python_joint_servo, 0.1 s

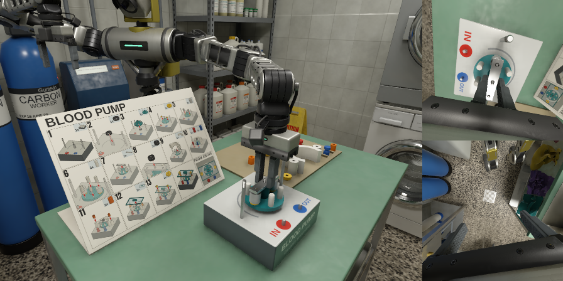R joints 122 52 -90 128 -59 98 -102, 295 -172 314, 0 0 -100, 0 100 0, 110. L joints 79 55 -72 40 79 -90 139, 507 551 127, 0 0 -100, -43 -90 0, 19. Torso joints 475. Base. Camera 1026 580 440, -88 -26 -40, -29 96 1
right.servo_j([2.130, 0.913, -1.570, 2.232, -1.028, 1.704, -1.784])
right.gripper.move(0.110)
left.servo_j([1.371, 0.956, -1.260, 0.703, 1.386, -1.574, 2.421])
left.gripper.move(0.019)
torso.move(0.475)
base.move(0.000, 0.000, 0.000)

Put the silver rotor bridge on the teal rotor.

left.gripper.move(0.029)
